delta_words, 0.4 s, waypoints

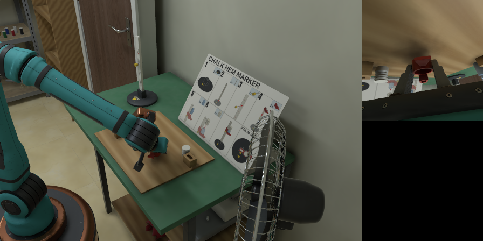R -91 767 937, 10 77 64, -99 0 15, 38. Camera 1611, 0 56 83, 100 0 0

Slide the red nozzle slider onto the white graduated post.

R left 36 up 126 away 100 ccw 16 close 38
